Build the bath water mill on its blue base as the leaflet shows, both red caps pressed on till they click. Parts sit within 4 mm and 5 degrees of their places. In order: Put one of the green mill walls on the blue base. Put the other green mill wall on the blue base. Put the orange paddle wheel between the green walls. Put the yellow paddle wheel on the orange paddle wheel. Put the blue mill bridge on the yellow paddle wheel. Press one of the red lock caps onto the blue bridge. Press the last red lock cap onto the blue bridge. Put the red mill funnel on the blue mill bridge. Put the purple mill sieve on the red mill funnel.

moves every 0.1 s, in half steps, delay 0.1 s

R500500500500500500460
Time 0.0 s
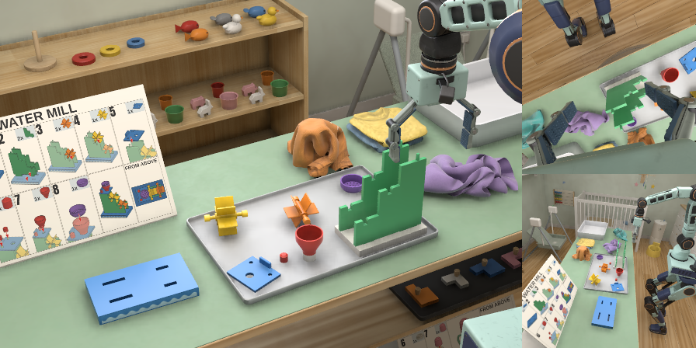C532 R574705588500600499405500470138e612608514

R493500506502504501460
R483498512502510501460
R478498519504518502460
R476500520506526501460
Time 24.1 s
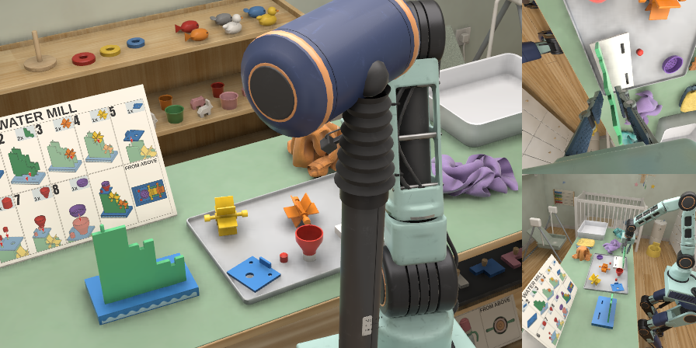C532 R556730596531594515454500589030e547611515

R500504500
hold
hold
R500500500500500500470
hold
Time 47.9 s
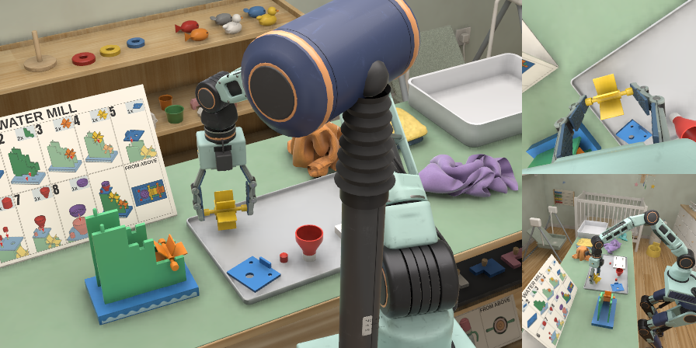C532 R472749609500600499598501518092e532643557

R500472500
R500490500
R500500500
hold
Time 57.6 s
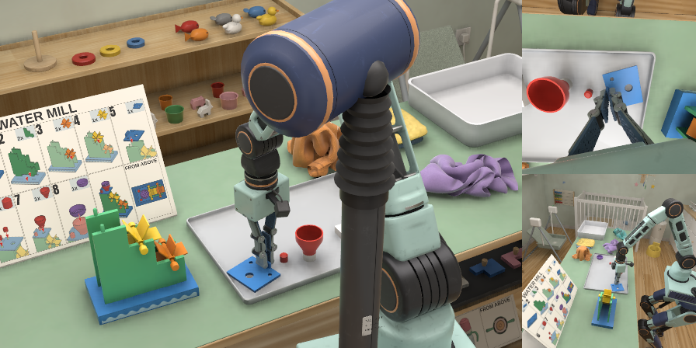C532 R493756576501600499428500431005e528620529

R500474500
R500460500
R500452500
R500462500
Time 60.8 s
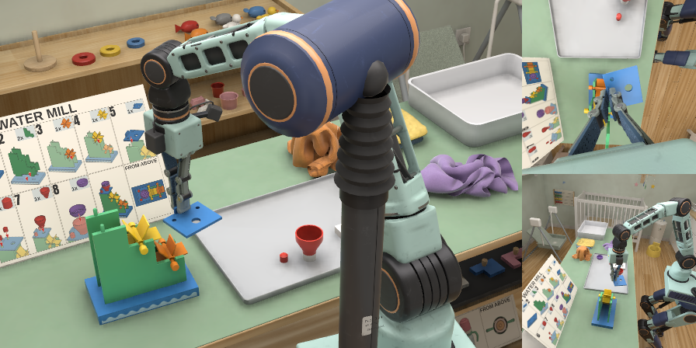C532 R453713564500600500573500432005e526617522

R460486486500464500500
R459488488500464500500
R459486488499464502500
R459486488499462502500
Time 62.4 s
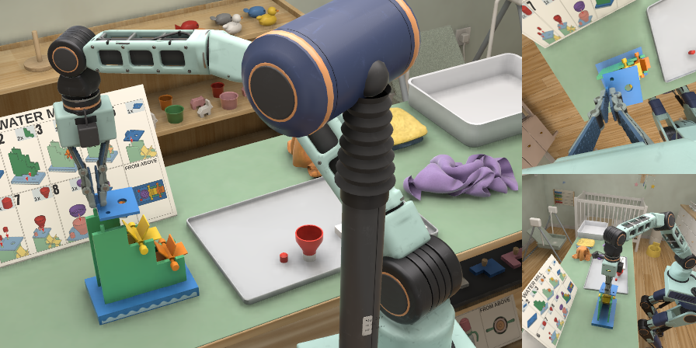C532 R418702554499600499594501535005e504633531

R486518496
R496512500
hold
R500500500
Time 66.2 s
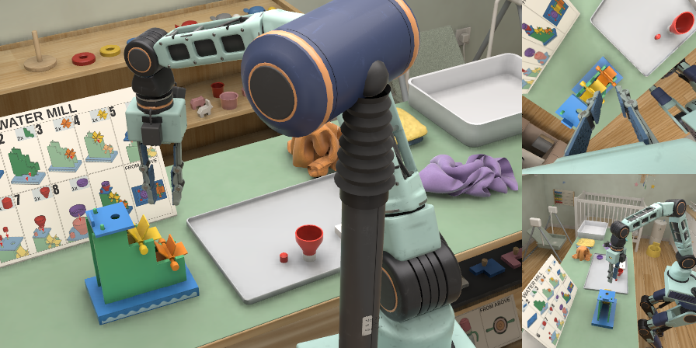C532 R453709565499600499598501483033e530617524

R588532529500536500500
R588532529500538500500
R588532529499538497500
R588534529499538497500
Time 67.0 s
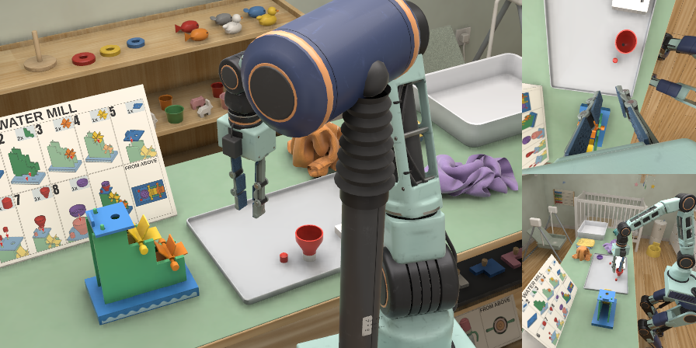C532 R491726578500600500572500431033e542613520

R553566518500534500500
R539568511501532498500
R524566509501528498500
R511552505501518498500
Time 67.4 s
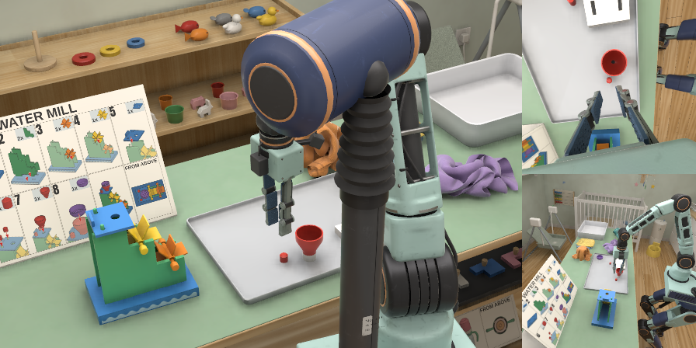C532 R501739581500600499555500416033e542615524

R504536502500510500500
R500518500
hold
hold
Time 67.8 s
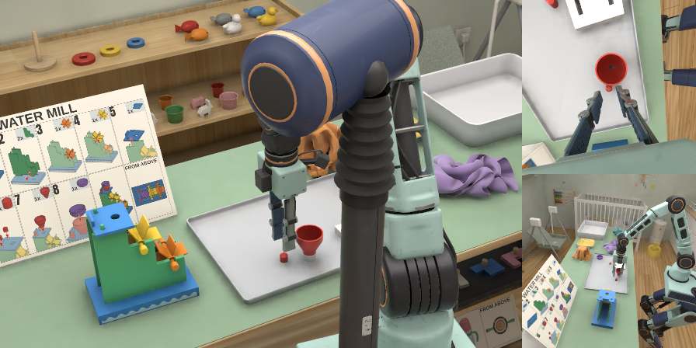C532 R502748581500600499546499411033e540618529

hold
R500522500
R498544499
R498548499
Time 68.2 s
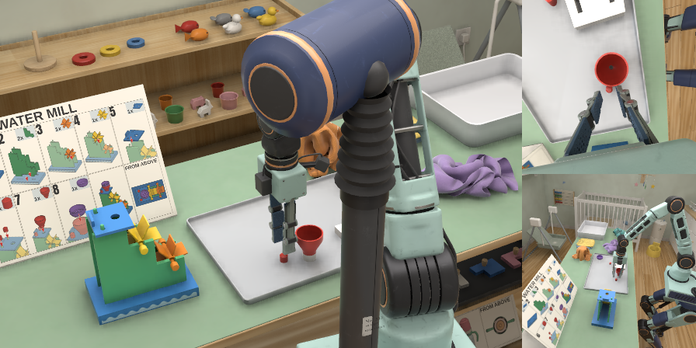C532 R502751581500600499547499412033e540618530

R500534500
R501518498
hold
hold
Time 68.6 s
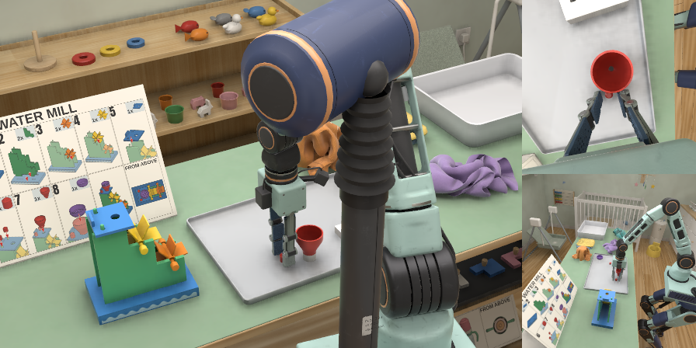C532 R502757581500600499547499412033e538621535

hold
R500500500501500498467
hold
hold
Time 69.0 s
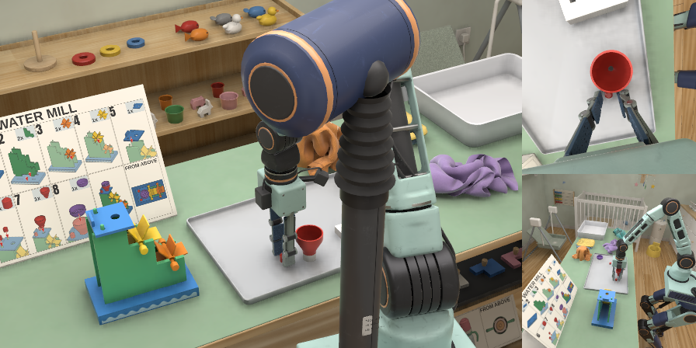C532 R502757581501600500547499412022e538621535

hold
hold
hold
R500498500
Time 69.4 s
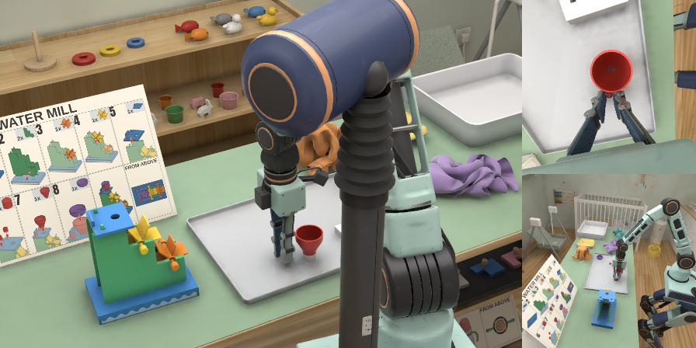C532 R502757581501600500547499412016e538621535

R500482500
R500466500
R500456500
R500456500
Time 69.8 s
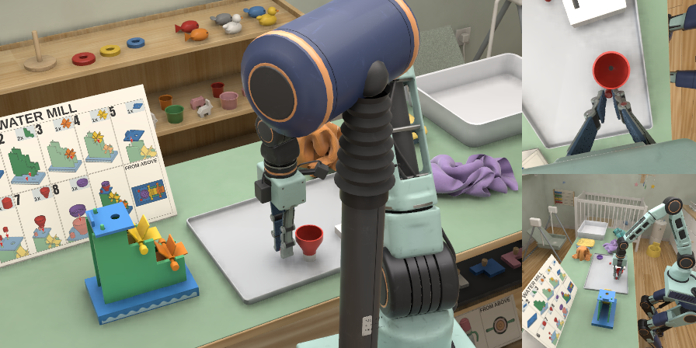C532 R502751581501600500547500412015e539619531

R500470500
hold
hold
hold
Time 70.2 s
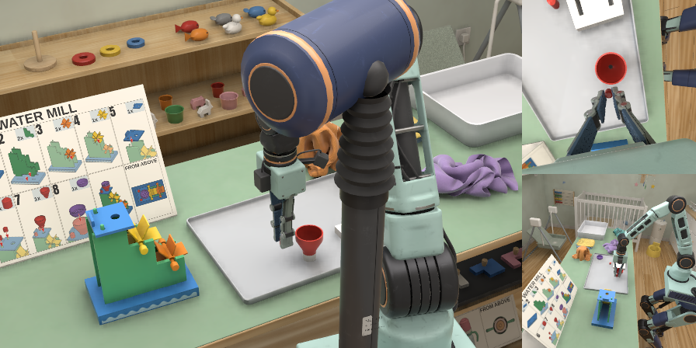C532 R502747581501600500547499412015e540617529

R485488493502504501500
R466474487501510503500
R446460478500518500500
R430454470498526499500
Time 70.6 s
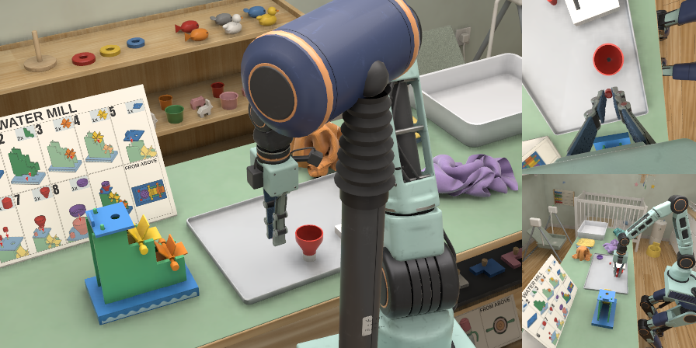C532 R496742579500600500540500408015e538616525

R419448465499532502500
R417446464499534502500
R415444465499534502500
R413444464499534502500
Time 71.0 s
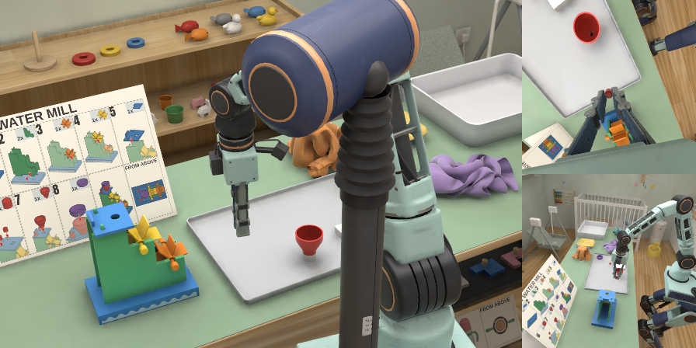C532 R480731572500600500519500402015e534614521

R413444464499534502500
R414444463499534502500
R414446463499534502500
R417446466499534502500
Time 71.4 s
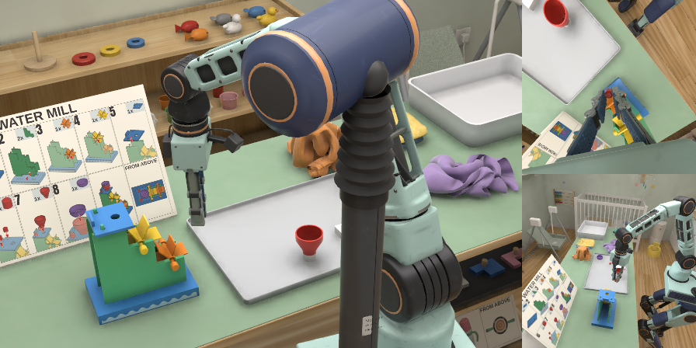C532 R460719564500600500492500400015e528615517

R417444466499534502500
R415444465499534502500
R413446464499534502500
R415450465500534500500
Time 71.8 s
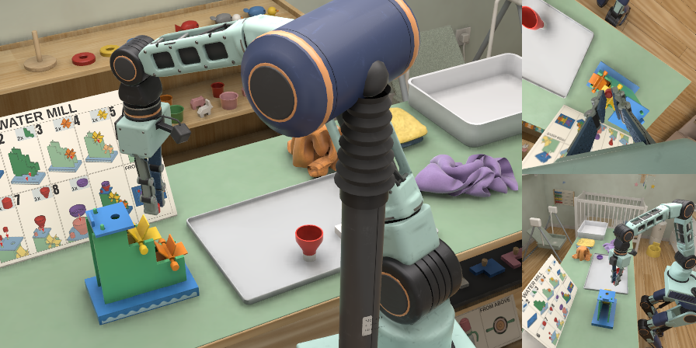C532 R439705555500600500463500407015e517618517

R422462469502532501500
R429478472501528503500
R445502477499522502500
R461522484499516502500
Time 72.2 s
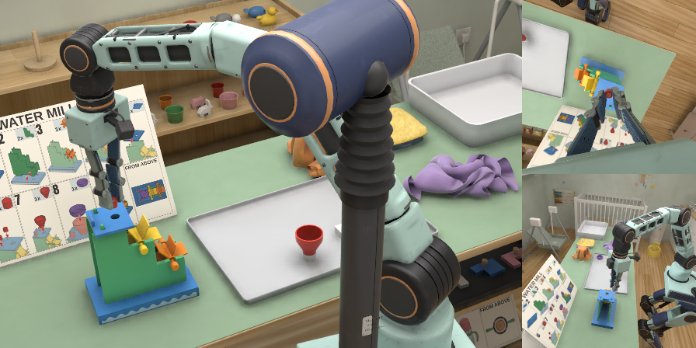C532 R424700549500600501445501417015e506624517

R479532493
R494528499501504503500
R498518499
R500506500500500500500
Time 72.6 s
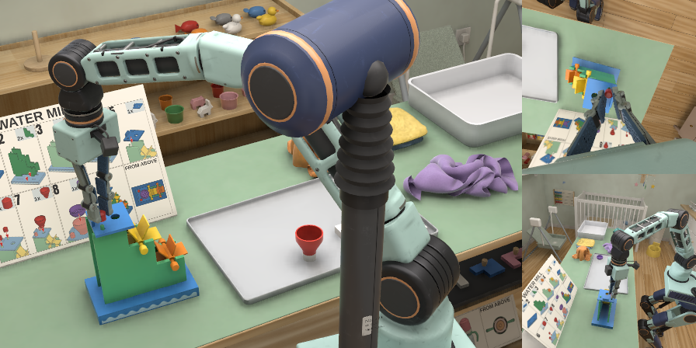C532 R421706548499600501441500419015e504626517

hold
hold
R499506502
R498510504498500499500
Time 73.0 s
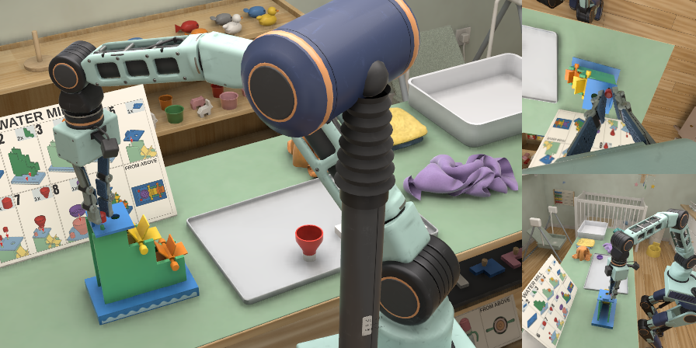C532 R421706548499600501441501419015e504626517

R499510502
R500508500
R500508500
R500510500
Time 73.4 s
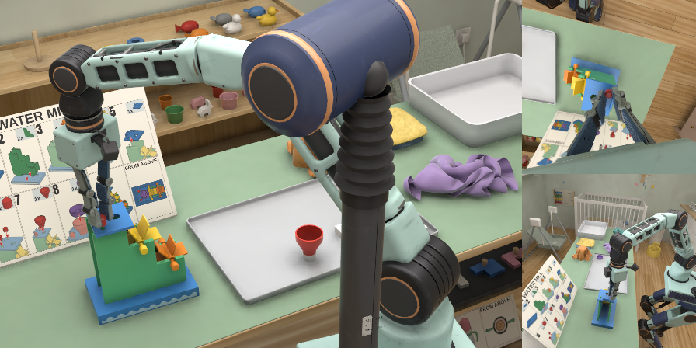C532 R421708548500600500441500419015e503627518

R500512500
R500512500
hold
hold
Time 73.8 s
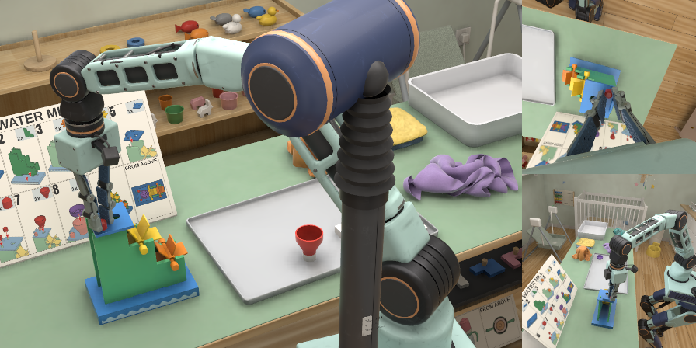C532 R421710548500600500441500419015e503627518

hold
R500508500
R500514500
R500516500
R500520500
hold
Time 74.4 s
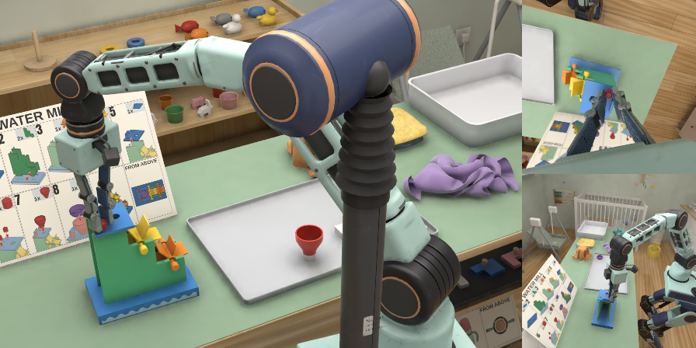C532 R421710548499600501441500419015e503627518

hold
R502512501
R502506501
R502498501
R502494501
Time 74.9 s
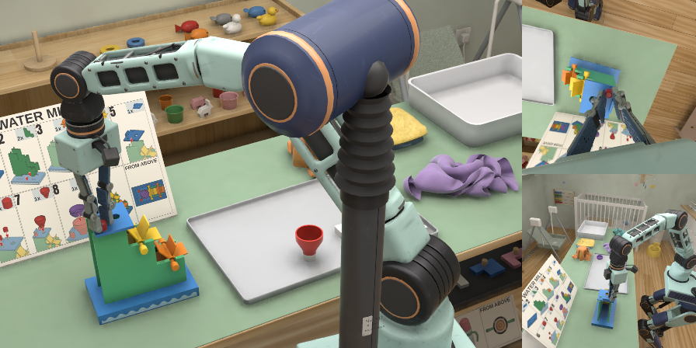C532 R421710548500600500441500419015e503627518

hold
hold
R497496501
hold
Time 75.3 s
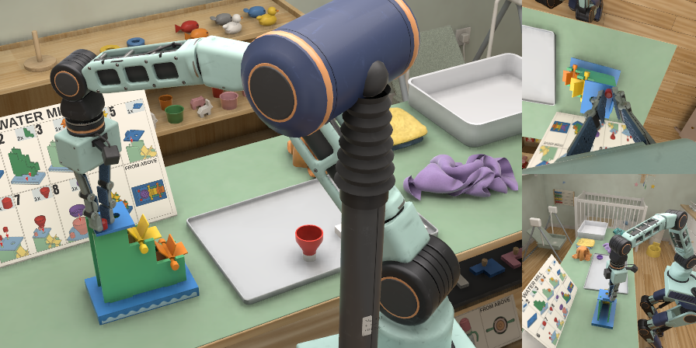C532 R421709549500600500441500419015e503627518

hold
R500504500
R500508500502500501517
R500506500
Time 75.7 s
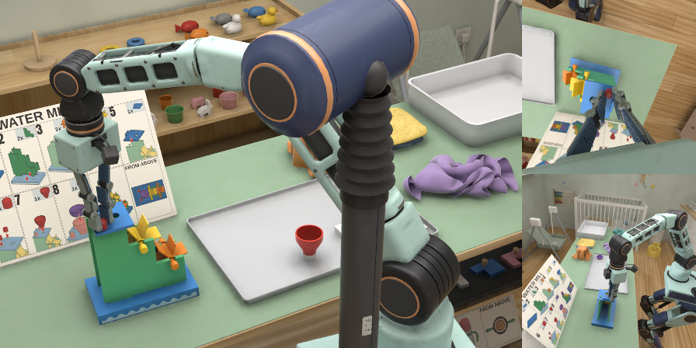C532 R421710549500600500441500419015e503627518

hold
hold
R500498500
R500482500
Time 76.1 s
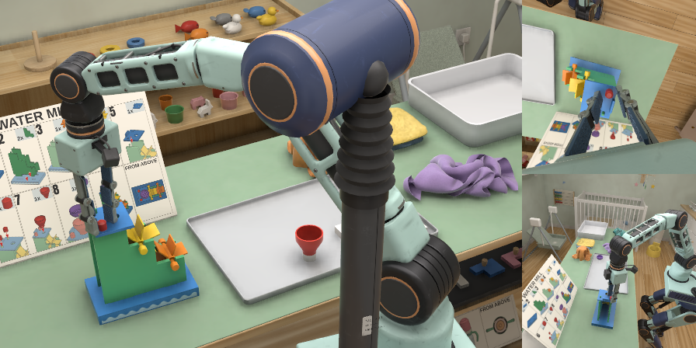C532 R421710549500600501441500419033e503627518

R502462501
R509452504
R521452512498502499500
R540468523498506499500
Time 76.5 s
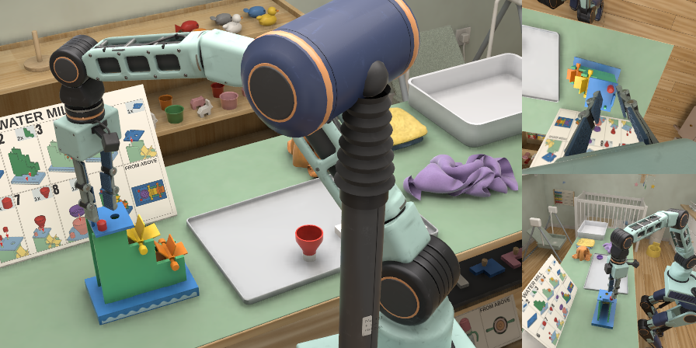C532 R422702549500600501441500419033e504626517

R556488532500508500500
R571508541500508500500
R581522548501508498500
R586532553501508498500
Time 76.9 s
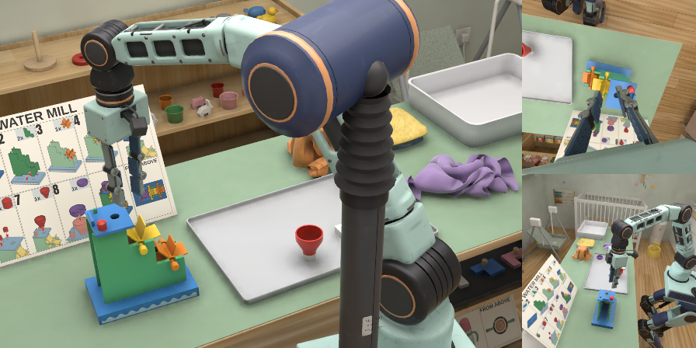C532 R438702558500600501436500423033e515619517

R583534549500508500500
R583534549498510499500
R585534550499510497500
R585534550501510498500
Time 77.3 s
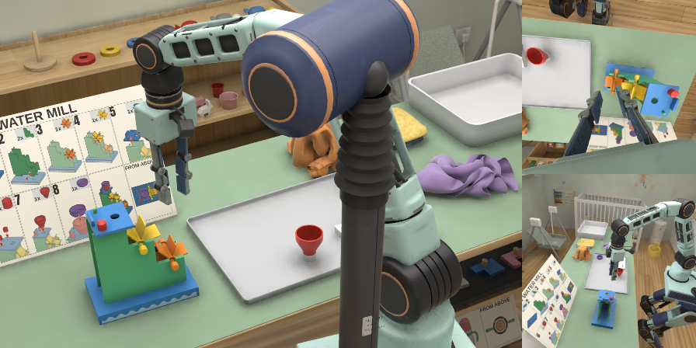C532 R454708568500600500431500428033e522616517

R583534549500508500500
R585536550500508500500
R585536550501510498500
R585534550501510498500
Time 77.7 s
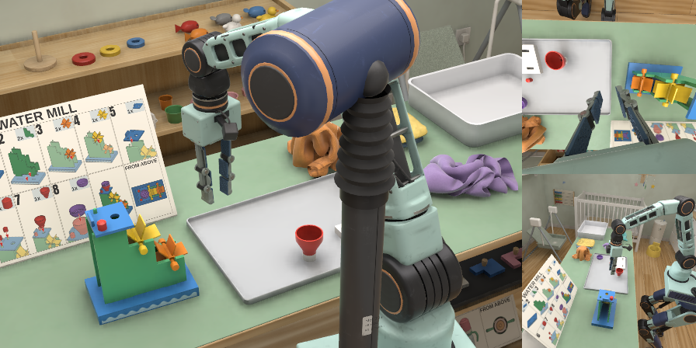C532 R475717580500600500426500433033e530615519

R585534550500510500500
R583534549500508500500
R585534550501508498500
R585534550501510498500
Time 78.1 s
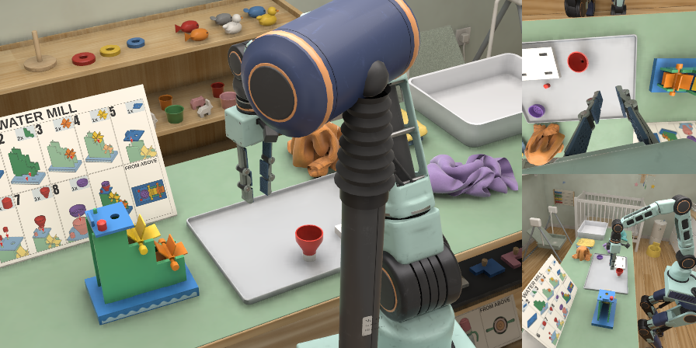C532 R492724590500600500422499438033e534615522

R585536550501510498500
R585536550500508500500
R585534550500508500500
R585534550501510498500
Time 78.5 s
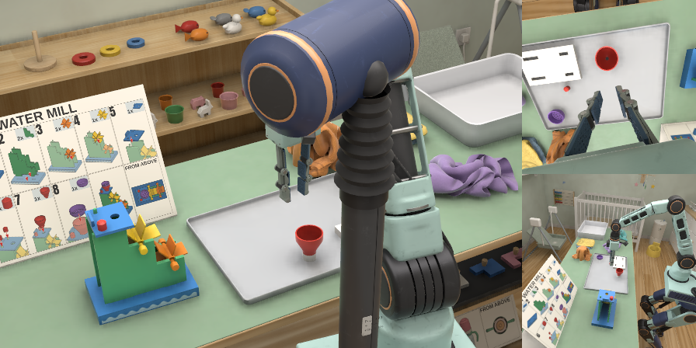C532 R514733602500600499417499444033e539618530

R583534549503510499500
R583534549503510499500
R578534547500508500500
R566534539500508500500
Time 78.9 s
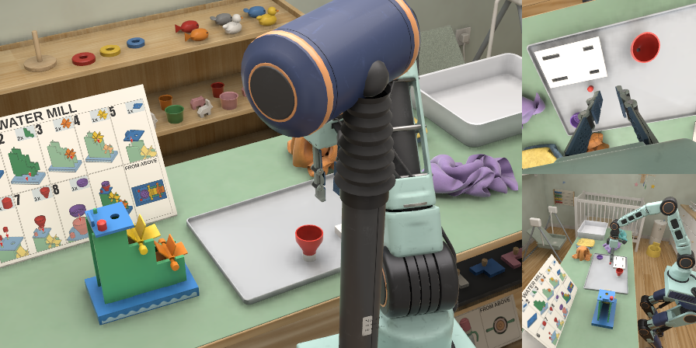C532 R529739611500600500413500450033e542622537

R552534530501506498500
R533528519
R517524510503502499500
R508514506
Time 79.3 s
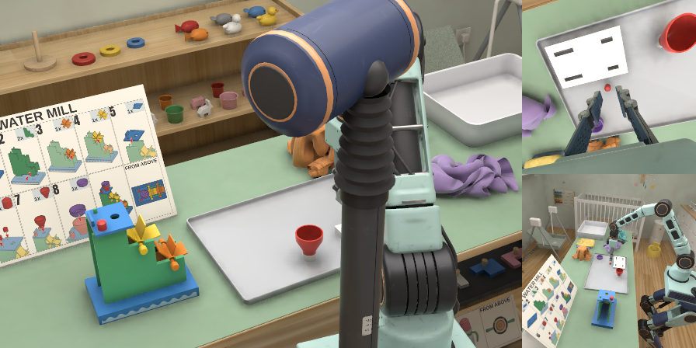C532 R540747617500600500412500453033e546627544

hold
R500500500500500500500
hold
R500504500
R498522499499500497500
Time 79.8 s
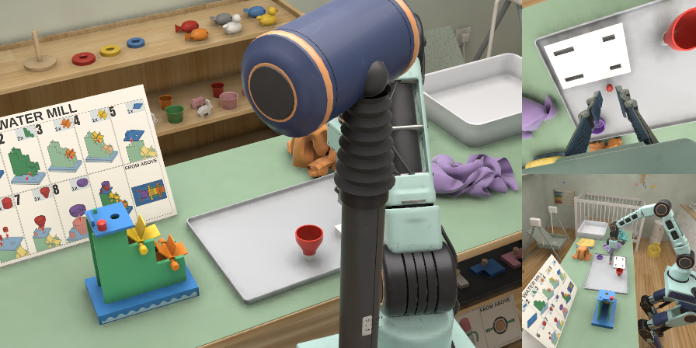C532 R540748618500600500412500453033e546628545

R496540498500500496500
R496544500
R498532499
R500516500
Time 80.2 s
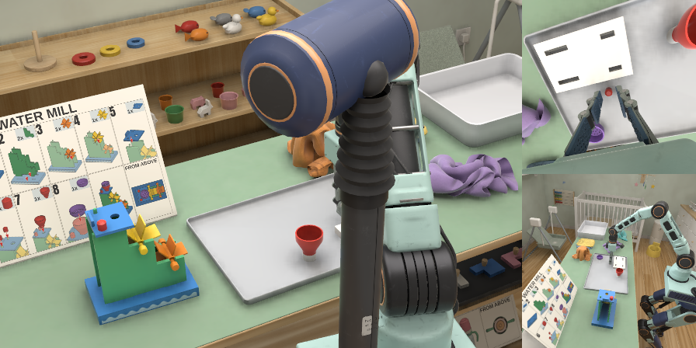C532 R539756617502600500412502453033e544631549

R500504500
hold
hold
R500500500500500500467
hold
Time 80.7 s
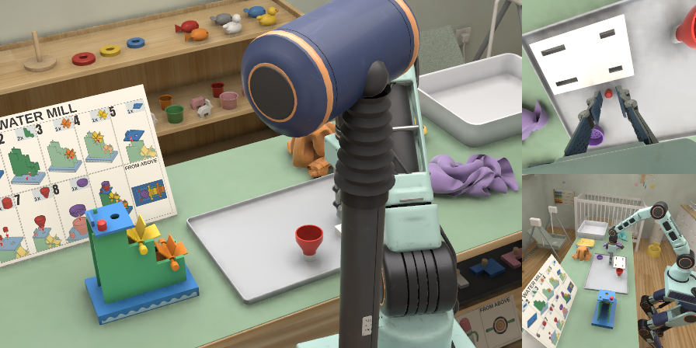C532 R539756617502600500412502453033e544631549

hold
hold
hold
hold
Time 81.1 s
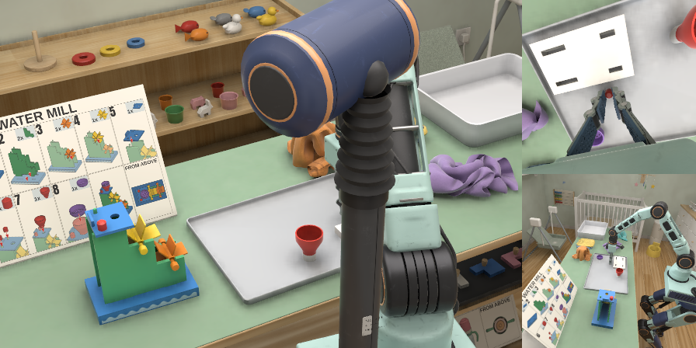C532 R539756617502600500412502453016e544631549

R500496500
R500482500
R500466500
R500456500
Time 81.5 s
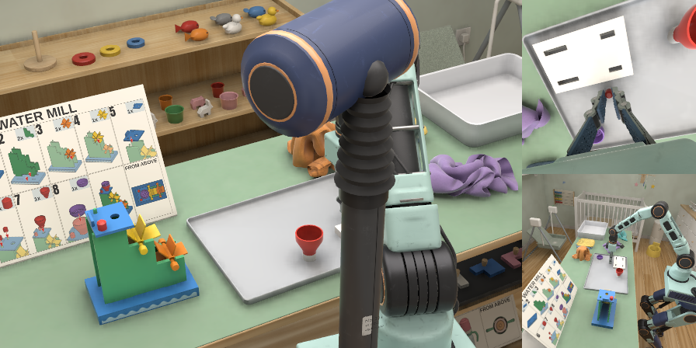C532 R539752617502600500412502453015e544629547

R500456500
R500472500
R500492500
hold
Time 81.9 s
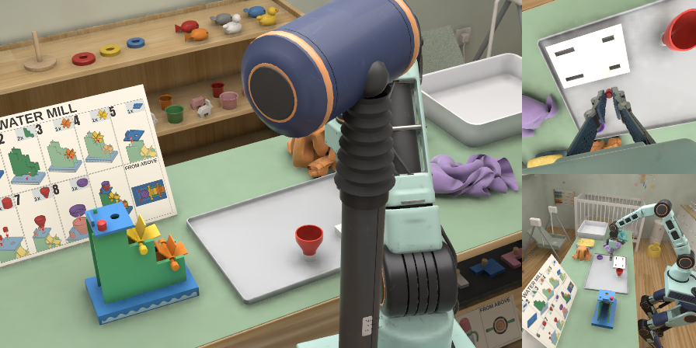C532 R539746617502600500412502453015e545627544

R500500500
R498496499
R496482498500502500500
R489464495
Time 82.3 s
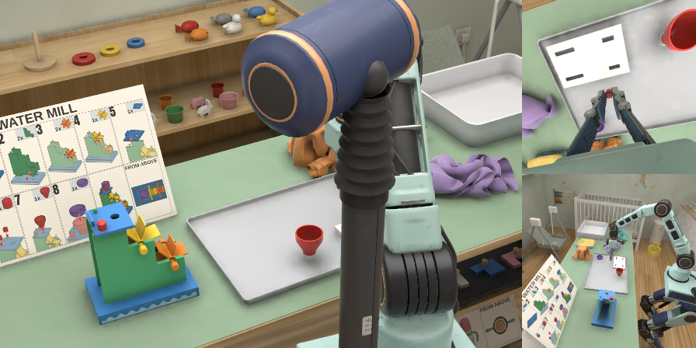C532 R539745617502600500411502454015e545626543

R473450488500506500500
R455446479500510500500
R435450468498510499500
R421458462498512499500
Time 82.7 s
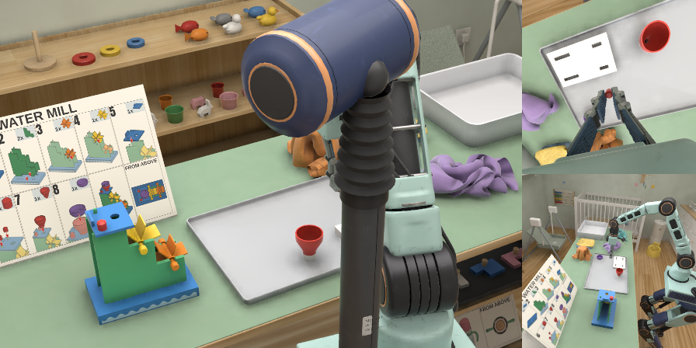C532 R532735614502600501409502458015e543623538

R411466459500512500500
R409472458499512502500
R407476458499512502500
R409476458499512502500
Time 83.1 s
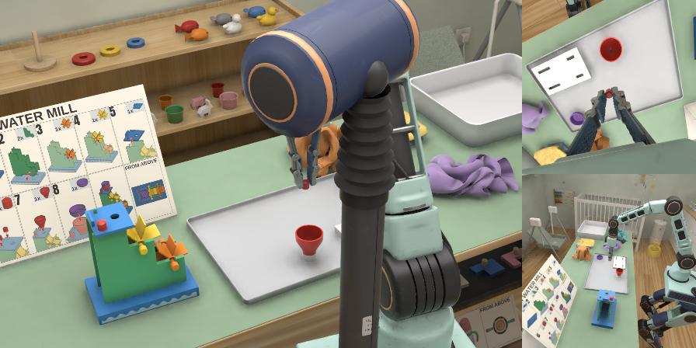C532 R509727604502600500405502468015e535618529

R409474458499512502500
R407474458499512502500
R407474458497512501500
R407474458499512502500
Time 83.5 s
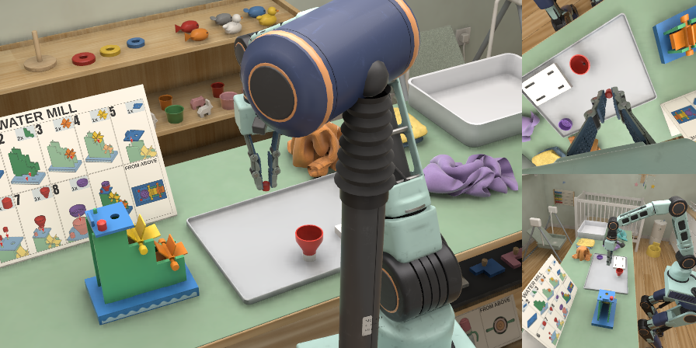C532 R489721595502600499403502477015e529617525

R407474458499512502500
R407474458500512500500
R407476458500512500500
R407474458499512502500
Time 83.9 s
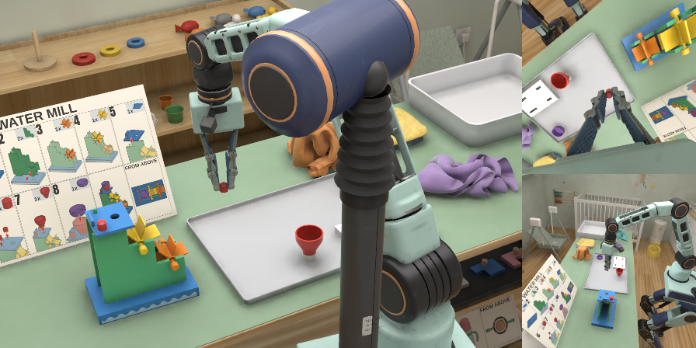C532 R468715585502600499401502486015e522619522

R409474458499512502500
R407474458499512502500
R405476457499512502500
R409474458499512502500
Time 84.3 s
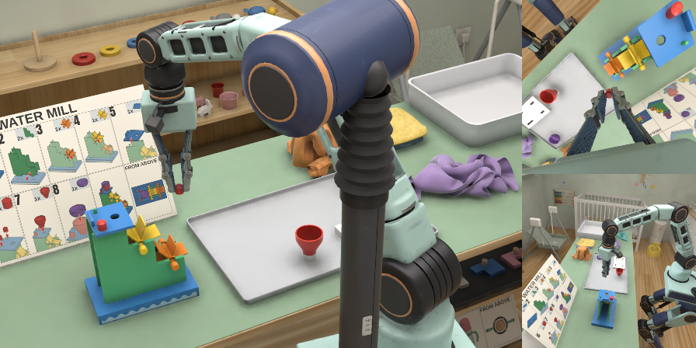C532 R450710577502600499400502495015e516621521

R409474458499512502500
R407474458499512502500
R411478459501512503500
R418482463502512501500
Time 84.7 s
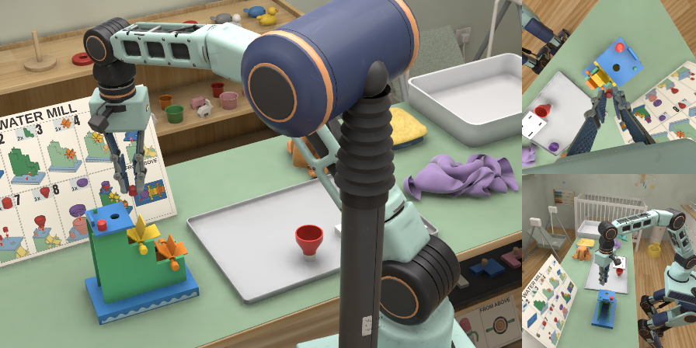C532 R430704568502600498400502504015e504627521

R435490470500508500500
R447500476499506502500
R469512486
R485518493
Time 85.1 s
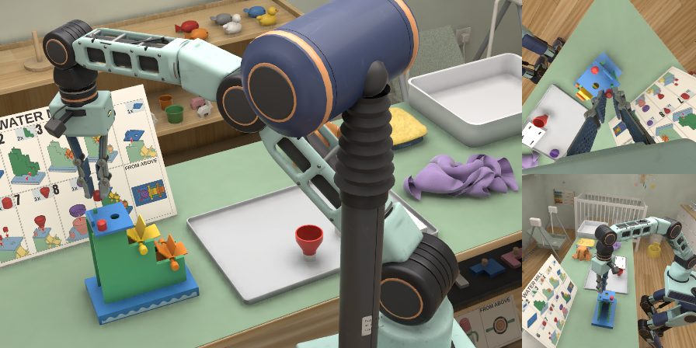C532 R416703561501600499401501510015e493636520

R496514500
hold
R500500500
hold
R500502500
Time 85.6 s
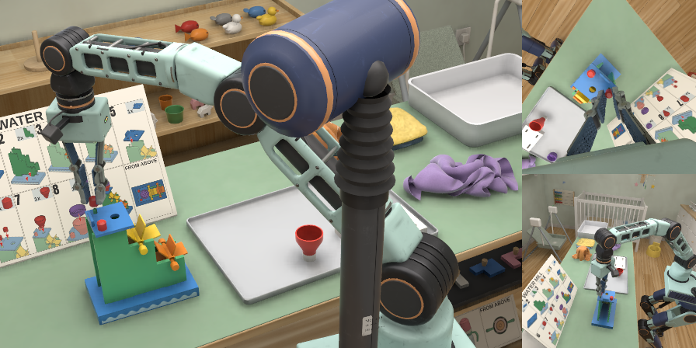C532 R415705561501600499401501510015e493636521

R500506500498500499500
R500512500
R499512502
R500508500
